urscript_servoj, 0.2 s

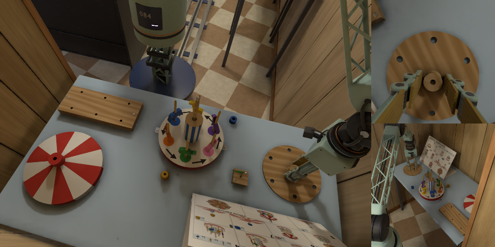R joints -48 65 70 0 45 -13, 682 719 35, 0 0 -100, -87 49 0, 49. Torso joints 150. Camera 994 367 733, -48 -8 -88, -25 97 5
servoj([-0.8343, 1.1306, 1.2267, 0.0006, 0.7852, -0.2210])
rq_move(184)
set_torso([0.150])

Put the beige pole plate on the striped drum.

servoj([-0.8342, 1.1289, 1.2306, 0.0017, 0.7790, -0.2218])
rq_move(216)
